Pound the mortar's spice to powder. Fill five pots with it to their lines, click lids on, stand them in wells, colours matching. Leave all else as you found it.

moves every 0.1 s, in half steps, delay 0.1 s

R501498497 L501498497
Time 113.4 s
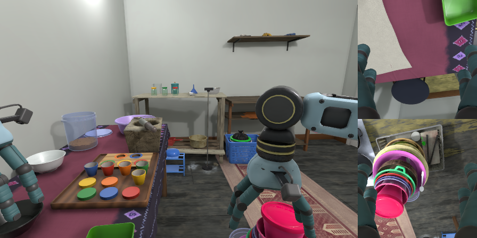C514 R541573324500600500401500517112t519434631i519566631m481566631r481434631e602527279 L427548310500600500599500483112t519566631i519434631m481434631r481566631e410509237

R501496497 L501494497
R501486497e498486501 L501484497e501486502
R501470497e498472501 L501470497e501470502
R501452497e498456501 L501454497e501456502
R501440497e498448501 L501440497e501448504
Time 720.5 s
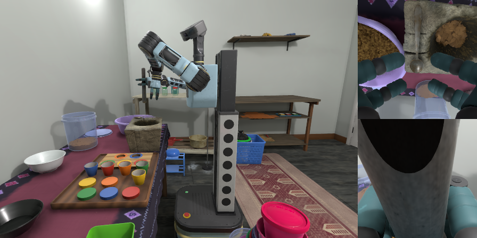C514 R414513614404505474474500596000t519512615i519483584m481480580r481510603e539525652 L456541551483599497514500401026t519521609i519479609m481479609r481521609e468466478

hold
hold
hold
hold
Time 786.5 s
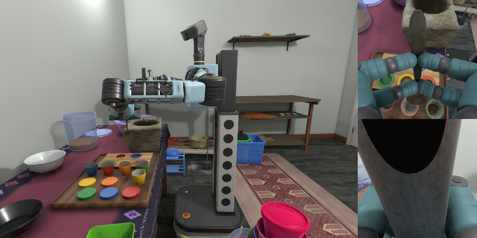C514 R415512613404505474474500596000t519512615i519483584m481480580r481510603e539525652 L445542432489550586599500513000t519508608i519492608m481494607r481506608e527516400

hold
L498482528487500498500
L496462558472500498500
L497452587460504500500
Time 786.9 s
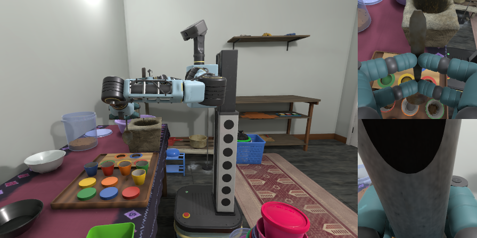C514 R415512613404505474474500596000t519512615i519483584m481480580r481510603e539524652 L445540436490555583599500513000t519508608i519492608m481494607r481506608e526515400

L499456601457510503500
L502474604461518508500
L506492603467526515500
L508508598472532517500
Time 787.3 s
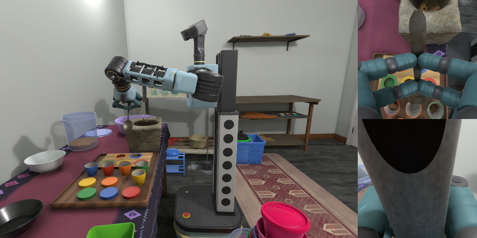C514 R415512613404505474474500596000t519512615i519483584m481480580r481510603e539525652 L444535453494573568600505504000t519508608i519492608m481494607r481506608e521512400

L512514595475536519500
L512518595477536520500
L514520594477538520500
L514522594477538520500
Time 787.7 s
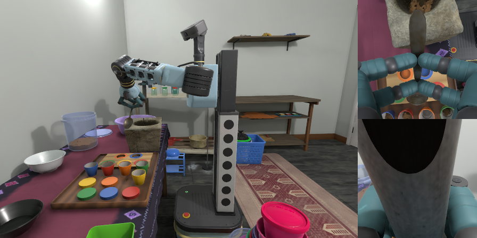C514 R415512613404505474474500596000t519512615i519483584m481480580r481510603e539525652 L445538469498582558597515482000t519508608i519492608m481494607r481506608e513507400

L514520594477538520500
L514520594477536520500e420456526
L514520594476536518500e414446534
L515522594476536518500
